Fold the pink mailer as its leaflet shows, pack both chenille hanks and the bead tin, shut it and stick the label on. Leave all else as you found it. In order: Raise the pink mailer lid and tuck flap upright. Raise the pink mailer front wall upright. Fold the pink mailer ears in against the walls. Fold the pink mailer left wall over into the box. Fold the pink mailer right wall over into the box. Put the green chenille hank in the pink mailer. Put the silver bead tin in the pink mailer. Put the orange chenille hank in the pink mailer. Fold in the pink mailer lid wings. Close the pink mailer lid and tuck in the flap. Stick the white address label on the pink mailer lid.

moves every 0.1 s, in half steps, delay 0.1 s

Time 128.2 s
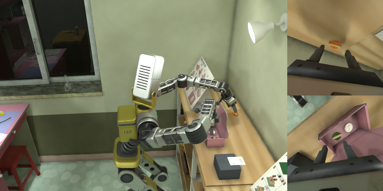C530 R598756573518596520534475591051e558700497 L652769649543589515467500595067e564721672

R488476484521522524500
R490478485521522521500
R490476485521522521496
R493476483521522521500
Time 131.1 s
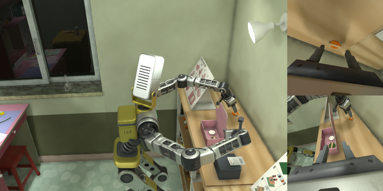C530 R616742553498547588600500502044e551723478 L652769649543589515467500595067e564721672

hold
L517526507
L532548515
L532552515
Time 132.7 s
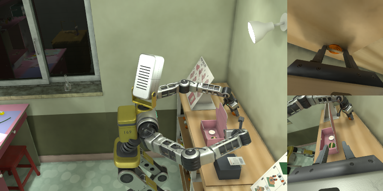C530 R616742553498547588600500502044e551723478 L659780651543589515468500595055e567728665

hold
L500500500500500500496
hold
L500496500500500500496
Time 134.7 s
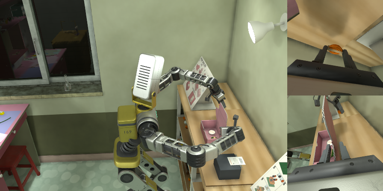C530 R616752572498547588600500502024e557724484 L630759646544589513470500596049e554713686

R500500500500500500496 L423488469500512500500
L432494453500512500500
R502500499500500500496 L442500431500512503500
R500500497 L452504412500514503500
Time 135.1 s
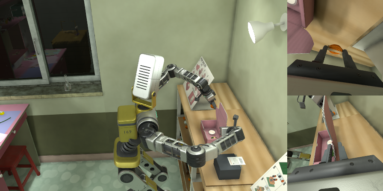C530 R616752572498547588600500502016e557724484 L615756638545589509479500598049e548710692

R501500492500500500496 L466508400500516500500
R501500480 L474508395500516500500e534484441
R501500467500500500497 L483508398500514500500
R501500462 L489506409500512500500
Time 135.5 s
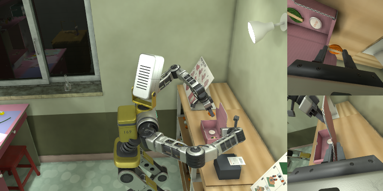C530 R616752570498547588600500502012e556724483 L608758620545589505489500599049e553707682

R499500466500500500497 L490504421498512501500
R500500476 L492504436498510501500
R499500487 L495502461
L499500487499502498500
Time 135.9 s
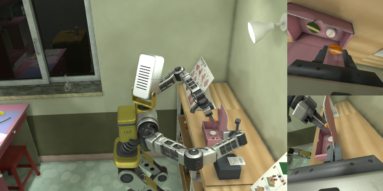C530 R616752563498547588600500502003e554725480 L605759601545589501498500600049e559706670

R500500500500500500497 L500500500
hold
hold
R500500500500500500506
hold
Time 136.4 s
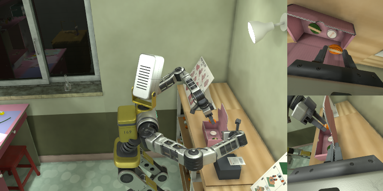C530 R616752563498547588600500502002e554725480 L605759600546589501498500600049e560706669

hold
hold
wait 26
R500500500500500500518 L507524481500504500500
R501500504 L512552463500508500500
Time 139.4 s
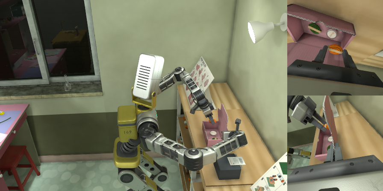C530 R616752563498547588600500502008e554725480 L606759600546589500498500600049e560706669

R504502526500504500500 L511572470
R504500547500508500496e512488514 L504574489500502500500
R502500538500506500500 L500556500500502500500
R501498513502502499496 L500532500500502500513
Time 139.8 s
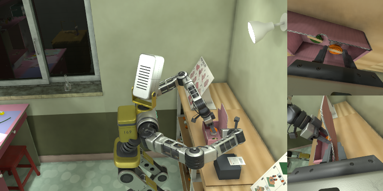C530 R617752569501547588600500499016e555724481 L607774595545589499502500600049e564712664

L500512500
R499500498500500500497
hold
R500500500500500500497 L500496500500500500496
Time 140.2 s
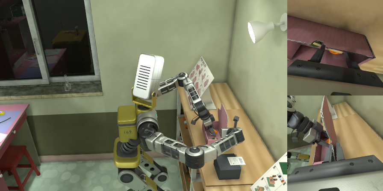C530 R617752569502547588600500498009e555724482 L607776595545589499502500600062e564714664

L497478500
R500500500500502500497 L493456501500498500496
L486436505497496503500
R502500499500500500500 L481426509494490505496e482462513
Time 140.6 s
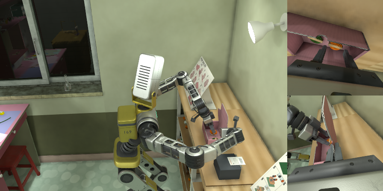C530 R617752569502547588600500498003e555724482 L606770595545589499501500600054e564712665

R502500499500500500506 L482438513489480512500e483470514
R500500500 L485456513483472517496
L488468516480466520500
L487470519479466521496
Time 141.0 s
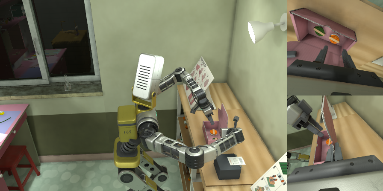C530 R617752569502547588600500498003e555724482 L602758598537593497485510598046e560706668

L489468521479466521500
L489468521479466521495
L490470519480466520500
L490470519480466520497
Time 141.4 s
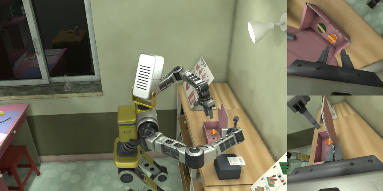C530 R617752569502547588600500498003e555724482 L600751602523597489458520588037e558706673

L490468519480466520500
L492468521480466520497
R500500494500498500500 L497472521480466520500
R499500487 L506474522479466521497
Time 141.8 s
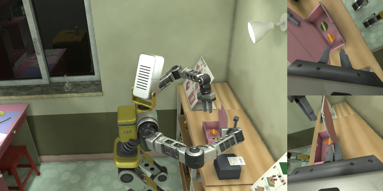C530 R617752569502547588600500498003e555724482 L598744607513597479434524571031e556707678

R499500477500496500500 L517480522479466521500
R496500471500494500500 L524486521480466520500
R498500473 L527490519480468520500e498508510
R500500482500498500500 L530492516480468520500e498508507
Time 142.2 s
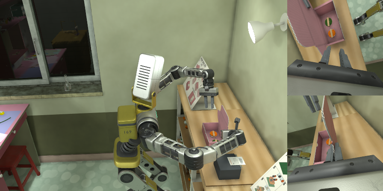C530 R616752564499547588600500501003e554725481 L602740611505594467415521548028e554709682

R499500490500498500500 L534494515480466520500e501512504
L536496514479466521497e504512502
L538498510479466521500e506514500
L539500505480466520500
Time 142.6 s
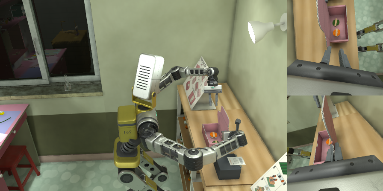C530 R616752563498547588600500502003e554725480 L609739614500588453403512522025e555711683

L542500503482468519500
L545500500483472517500
L548502500489482509500
L548506503
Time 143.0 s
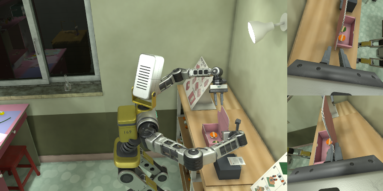C530 R616752562498547588600500502003e554725480 L619739615500581442400500499025e557714681

L531504502
hold
hold
hold
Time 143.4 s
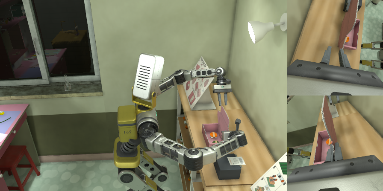C530 R616752563498547588600500502003e554725480 L624739615501581441400500498025e560715676

R500500500500500500490 L499546496496500498500
L496584490495500497500
L492568491493500498500
L485522489493500498500
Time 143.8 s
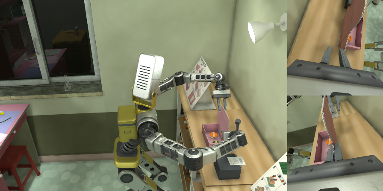C530 R616752563498547588600500502002e554725480 L623751614502579439400501498025e560720680

L472502490494500500500
L465500491494500500512
L470500484490502501500
L477502477486502502512
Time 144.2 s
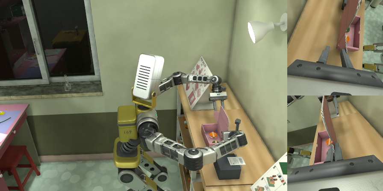C530 R616752563497547588600500503002e554725480 L618752612503576435400502498037e557723685

L486502469479500500500
L491502465476500500500
L495500464473500500500
L498500462470500499496
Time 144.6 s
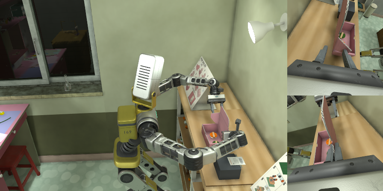C530 R616752562498547588600500502002e554725480 L615752606502565424400501498048e556728688

L501500465470500499500
L502502469475500498485
L502502472483500499500e505514496
L505500475492500499483e506506489
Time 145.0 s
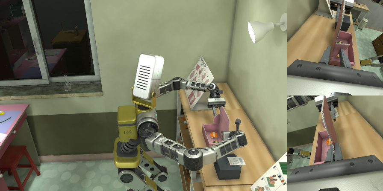C530 R617752562499547588600500502002e553725480 L615752599502549413400502498029e556736689

L507500481e509504486
L505502485498500501488e509498489
Le503496495
R498500504500500500523 L500500494
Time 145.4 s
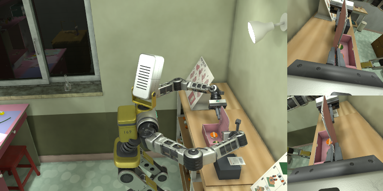C530 R617752562498547588600500502002e553725480 L616752595501547412400501499005e557736687

hold
hold
hold
R500496494
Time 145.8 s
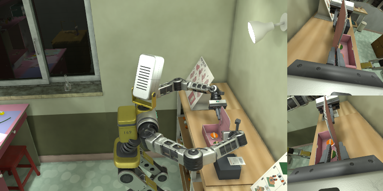C530 R616752563498547588600500502025e554725480 L616752594502547412400501498004e558736686

R502476466
R501452435500500497500e476484481
R501442422e476482481
R502446426e481484487
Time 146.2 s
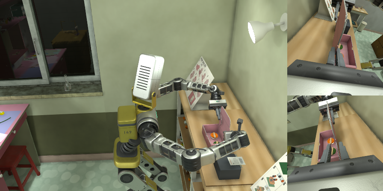C530 R617745553499547588600498502025e551724478 L616752595502547412400501498004e557736686

R515466447 L500502500
R529488472
R537508494
R538522501
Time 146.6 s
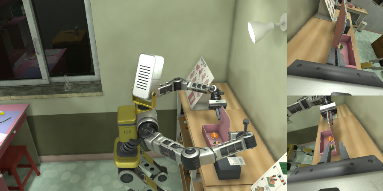C530 R620739544499547588600498502025e551722478 L616752595502547412400501498004e557735686

R525542507
R508558509
R494552511
R482534510
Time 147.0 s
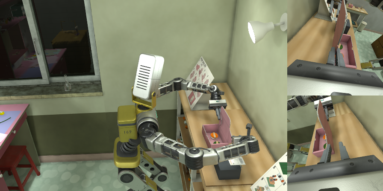C530 R625749545499547588600499502025e555725481 L616752595502547412400501498004e557735686

R471516509
R464508508500500500512
R468504515
R476502521500500500511
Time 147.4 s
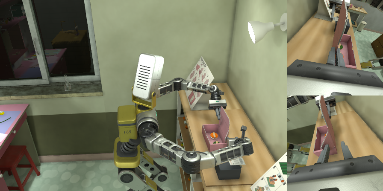C530 R619752547499546589600498501037e551727477 L615752595501547412400502499004e557735686

R484500527e496488498
R489498530e503490503
R493498535
R496500535500500500496
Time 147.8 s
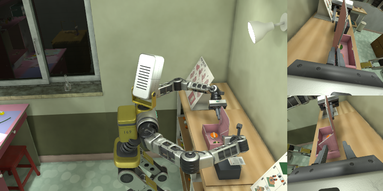C530 R616752553499547588600498501048e549726476 L615752595501546411400501499004e558736686

R499500533
R501500531500500500485
R505500527
R505500524500500500484
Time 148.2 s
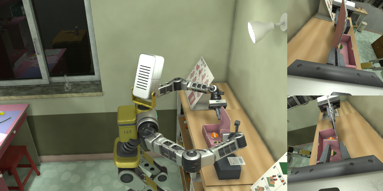C530 R615752560499547588600498502029e551725478 L616752595502547412400501498004e557735686

R506500519
R503500516500500500487
hold
R500500506
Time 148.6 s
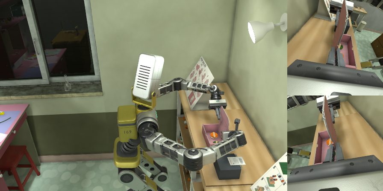C530 R616752563498547588600498503006e553725480 L616752595501547412400502500004e557736686

hold
R500500506500504497500 L498500494500496497500
R494502505501504486500 L492502494501496486500
R486502505502504472500 L485502495500498473500
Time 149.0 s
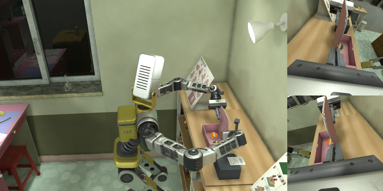C530 R616752563499547588600496503005e553725480 L615752595502547412400504499004e557736687

R483502505501504465500 L481504493501498465500
R483504505501504462500 L482506495500498463500
R484506503501504462500 L482506495500498463500
R484506503502502463500e466504476 L483508493501498465500
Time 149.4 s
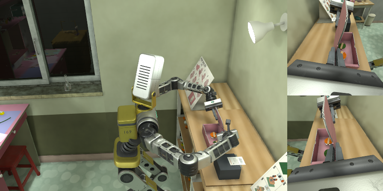C530 R612753563511545588596471503005e547727474 L612753595514545412404529500004e553737692

R486508505501502465500e467506478 L483508493498498464500
R487508503502502466500 L483510493498498467500
R493506504503502479500 L489506494500498479500
hold
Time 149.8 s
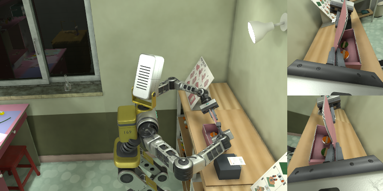C530 R609754563522541589586448503005e541729470 L609754595525541412415552499004e548739697

R501500504502504499500
hold
hold
R501500504502504499512
hold
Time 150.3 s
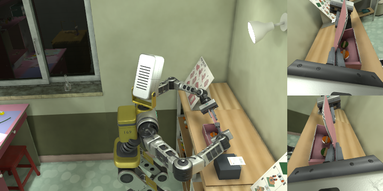C530 R609754563522541589585447503005e540730469 L608754595526540412415553500004e547739698

hold
hold
R500498494500502500504
R493492477500500500500
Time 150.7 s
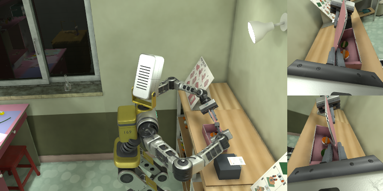C530 R609754564523540589585447502017e540730469 L608754595526540412415553499004e548739698

R487486458502500499504
R485480449
R485480452498498501503
R493484471493500504500
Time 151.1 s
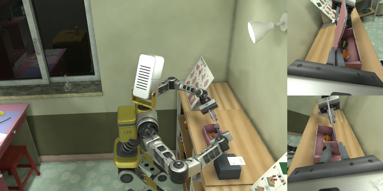C530 R606752556524540589585447501026e534731466 L608754595526540412415553499004e548739698

R506488492487502506504
R513486502478506511500
R514480504472508514504
R517476504468510515500
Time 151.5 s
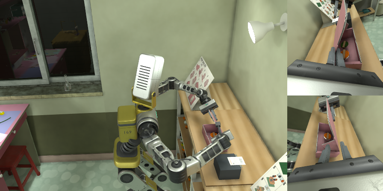C530 R607748553523549584587451505033e534728466 L608754595526540412415553499004e548739698

R518476503468510515504
R515476502468508515500e535444533
R514476504467508513505
R514476507467510513500
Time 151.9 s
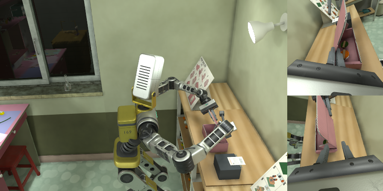C530 R610743553521570568592463509041e542718473 L608754595526540412415553499004e548739698

R511478509468510515504
R509478513469510514500
R506480519468510512504
R500486521468508515500
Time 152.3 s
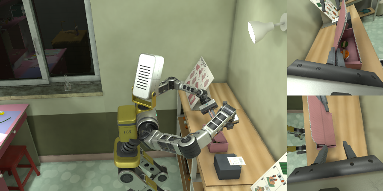C530 R612738555517586548596475510050e549706483 L608754595526540412415553499004e548739698

R497490524468508515500
R495494525469508514500
R494496527469510514500
R491498526468510515500
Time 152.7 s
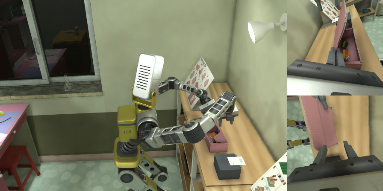C530 R612736560510596525599488508054e556697497 L608754595526540412415553499004e548739698

R488500526469508514500e515470578
R487504525477506510500
R484506522486504505500
R476516513493500504500
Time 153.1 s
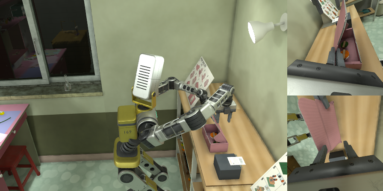C530 R610736566501600503600499503054e559691513 L608754595526540412415553499004e548739698

R469528504498500501500
R466538501
R472546501500500500497
R482552500
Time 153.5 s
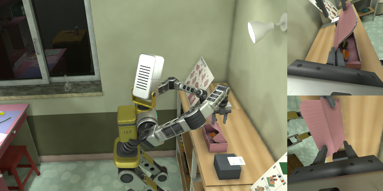C530 R604740567500600500600500502053e558691511 L608755595526541412416554500004e548739698

R493552501501500502494
R501544502
R508536501500500500495
R511526501
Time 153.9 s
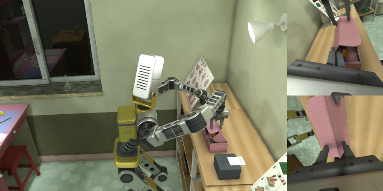C530 R602749567500600500600500502044e560693509 L608755595526540412416554500004e548739698

R511522501500500497500 L502500499497498500500
R503522500502500485500 L496504498498498486500
R493526498501500470500 L489510496499498472500
R489526499502500463500e471480470 L486512496499498466500
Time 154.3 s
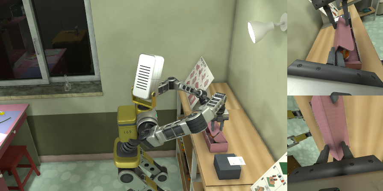C530 R603752567505600500600495503039e560694508 L608755595528539412418557499004e547739699

R489526499502500463500 L486512496498498464500
R490526498501500462500 L489514496500500463500
R492526499501500462500 L489514496501500465500
R492526499502500463500 L490514498499500466500
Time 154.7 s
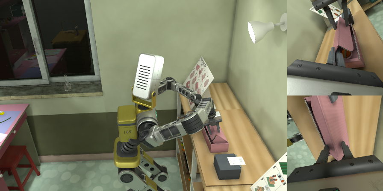C530 R600757567532595500595468502039e554690503 L605757594539530413437578499004e543741702

R493524501502500466500 L490514498499502469500e488520508
R496516501500500479500 L493508498498502480500e493518504
Le497512500
hold
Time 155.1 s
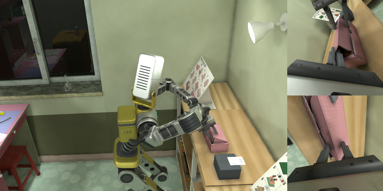C530 R599761567553585501585447502040e551688502 L604760594544521413456590500004e541744703

hold
hold
hold
L495500497
hold
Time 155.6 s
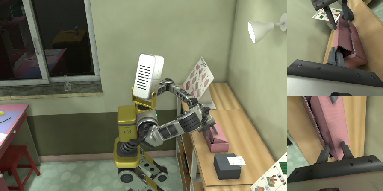C530 R599761567553585501585447502039e551688502 L604760594544522413456590500004e541744703

hold
L495498497497500500513
hold
L497500497
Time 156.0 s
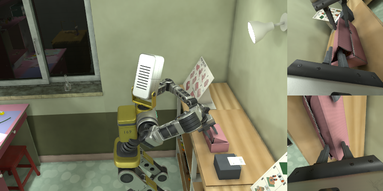C530 R599761567553585501585447502040e551688502 L603760594545521413457590499017e541744703

hold
L497498503
L482492534
R500502500500500503504 L466484570
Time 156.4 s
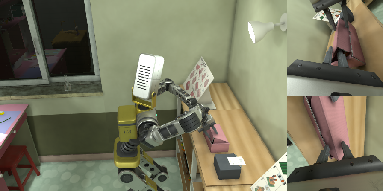C530 R599761567553585501585447502040e551688502 L602760595545520413456590499017e540745704

R494502500500500516500 L458480585
R489500499499500530508 L458482579
R483504499500500537500e507508502 L473488548
R482508500499500538509
